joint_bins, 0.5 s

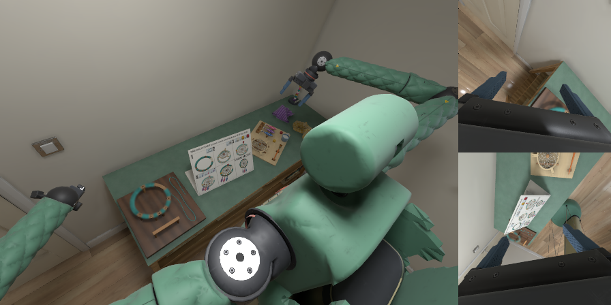R joints 37 106 -35 125 -58 71 -111, 510 -511 545, 10 40 -91, -74 -59 -33, 110. L joints 86 83 -110 118 51 -50 85, 668 539 259, 49 7 -87, 50 -84 21, 110. Torso joints 920. Base. Camera 62 371 1130, 43 -49 -76, -61 -78 16

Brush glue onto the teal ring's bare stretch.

147 125 91 129 157 86 216 255 128 128 128 128 128 128 128 255 129 128 128 128
